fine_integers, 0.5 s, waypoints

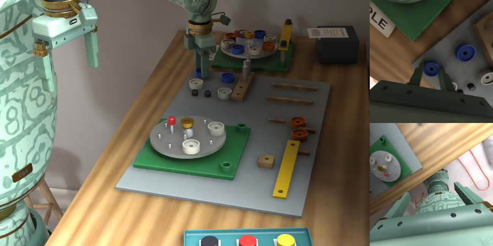R 348 12 295, 0 0 -100, 0 -100 0, 110. L 246 610 25, 0 0 -100, 82 -57 0, 36. Base. Camera 1135 -722 794, -50 70 -51, 82 57 -4
34832,1189,29456,31415,-6,-25,11000,24622,60957,2542,27839,14550,35,3618,0,0,0

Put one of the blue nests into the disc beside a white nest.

34864,1155,29429,31417,-6,-21,11000,25619,58693,5196,27803,14543,-45,2619,22,22,1
